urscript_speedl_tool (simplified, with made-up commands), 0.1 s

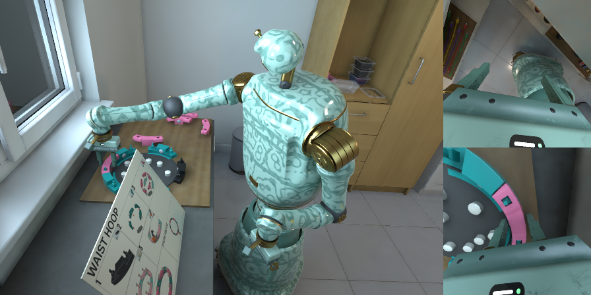R -406 707 911, 0 100 0, -100 0 -1, 41. L 204 841 580, 0 100 0, -45 0 89, 110. Base. Camera 1533, 5 54 84, 100 -8 0

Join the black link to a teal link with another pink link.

right: speedl(in_tool([0.001, 0.002, -0.031, 0.00, 0.00, 0.00]), a=5)
right: rq_move(160)
left: speedl(in_tool([0.000, 0.000, 0.000, 0.00, 0.00, 0.00]), a=5)
left: rq_move(0)
set_base([0.000, 0.000, 0.00])
